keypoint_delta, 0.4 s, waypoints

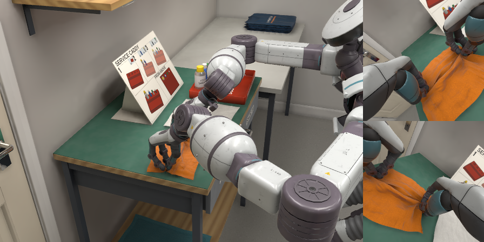R -5 779 1192, -1 100 2, -97 -2 25, 0, tips 28 64 150, 29 84 153, 7 49 148. L -76 781 1023, -1 100 -1, 86 1 -51, 0, tips 19 -45 151, 30 -54 152, 7 -61 150. Base. Camera 799, -1 51 86, 100 3 0

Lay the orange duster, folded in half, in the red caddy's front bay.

R500492500500500500500500500t499525486i500484495m500500500 L498492500500500500500500500t506472489i498517491m500503498 B500500500
